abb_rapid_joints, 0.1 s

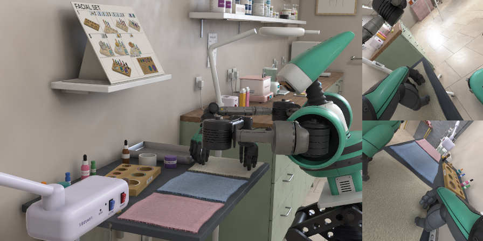R joints 98 51 -80 90 -67 69 125, 566 -143 798, 1 0 -100, 3 100 0, 32, tips 15 23 125, 21 72 126, 4 66 126, -12 58 122, -28 59 109. L joints 109 20 -94 115 86 -50 3, 369 -141 797, 1 -1 -100, 4 100 -1, 35, tips 15 -26 124, 21 -76 126, 4 -76 125, -12 -57 122, -28 -58 109. Torso joints 112. Base. Camera -70 1785 1343, 35 -92 -18, -93 -36 2
T_ROB_R: MoveAbsJ [98.5,51.0,-79.8,90.3,-67.0,69.1,125.1], vmax, fine, tool0;
T_ROB_R: g_MoveTo 31.7;
T_ROB_R: Set_thumb [14.7,22.5,124.9];
T_ROB_R: Set_index [20.8,72.3,125.9];
T_ROB_R: Set_middle [4.0,66.2,126.3];
T_ROB_R: Set_ring [-12.4,58.0,121.8];
T_ROB_R: Set_little [-28.0,59.3,109.2];
T_ROB_L: MoveAbsJ [108.6,19.9,-93.6,114.6,86.1,-49.5,3.5], vmax, fine, tool0;
T_ROB_L: g_MoveTo 35.3;
T_ROB_L: Set_thumb [14.7,-25.9,124.2];
T_ROB_L: Set_index [20.9,-75.9,125.7];
T_ROB_L: Set_middle [3.9,-76.5,125.4];
T_ROB_L: Set_ring [-12.4,-57.2,121.8];
T_ROB_L: Set_little [-27.8,-58.0,109.1];
Set_torso [112.0];
Set_base [0.0,0.0,0.0];

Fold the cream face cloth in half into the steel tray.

T_ROB_R: MoveAbsJ [98.3,50.8,-80.0,90.0,-67.1,69.1,124.9], vmax, fine, tool0;
T_ROB_R: g_MoveTo 0.0;
T_ROB_R: Set_thumb [17.7,49.5,116.9];
T_ROB_R: Set_index [20.8,57.3,121.9];
T_ROB_R: Set_middle [4.1,57.2,122.3];
T_ROB_R: Set_ring [-12.4,61.0,121.8];
T_ROB_R: Set_little [-28.0,63.5,109.2];
T_ROB_L: MoveAbsJ [108.5,19.7,-93.9,114.2,86.2,-49.7,3.2], vmax, fine, tool0;
T_ROB_L: g_MoveTo 19.7;
T_ROB_L: Set_thumb [14.5,-30.2,124.3];
T_ROB_L: Set_index [20.9,-74.2,125.7];
T_ROB_L: Set_middle [3.9,-76.0,126.1];
T_ROB_L: Set_ring [-12.4,-52.2,121.8];
T_ROB_L: Set_little [-27.8,-53.0,109.1];
